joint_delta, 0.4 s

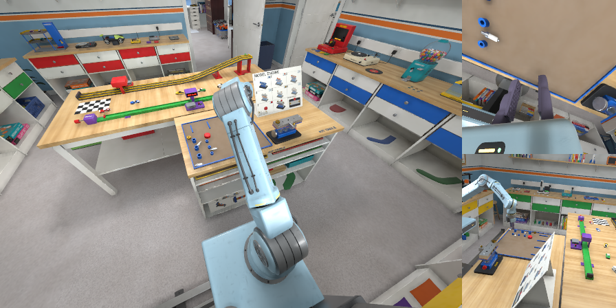R joints -5 51 -36 75 19 76 81, 672 -123 150, 8 14 -99, 62 -78 -6, 30. Torso joints 470. Base. Camera 14 157 695, 62 -24 -75, -35 -93 0

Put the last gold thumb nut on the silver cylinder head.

R492545591455618438461500 B500500500
